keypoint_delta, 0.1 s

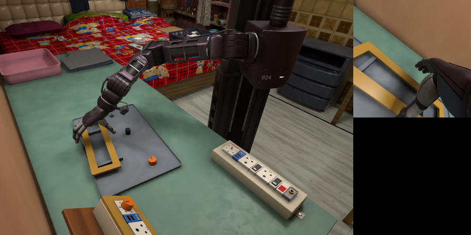R -257 517 587, -3 100 -2, -89 -3 -45, 81, tips 12 -22 96, 17 100 97, 4 101 98, -10 101 96, -24 97 78. Base. Camera 568, 3 58 81, 100 -4 0

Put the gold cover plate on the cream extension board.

R501515500t500503502i500496503m500496503r500495503l500497503 B500500500
